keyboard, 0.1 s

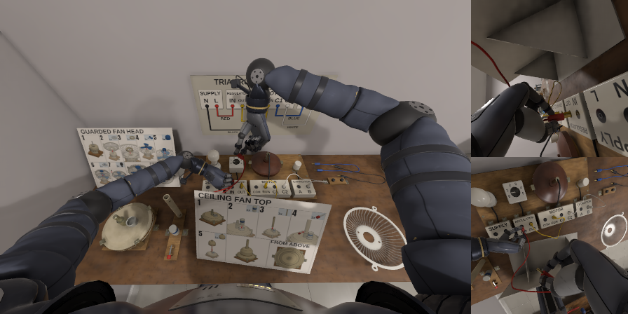R 15 370 330, -53 63 -57, 61 75 26, 0, tips 18 37 124, 18 58 127, 7 45 63, -10 43 56, -22 42 51. L -18 611 368, 71 61 35, -50 7 87, 1, tips 15 -35 124, 16 -57 126, 7 -45 63, -10 -43 56, -22 -42 51. Base. Head 0 50. Camera 714, 0 77 64, 100 0 0

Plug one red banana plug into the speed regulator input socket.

R> a1 L> x1
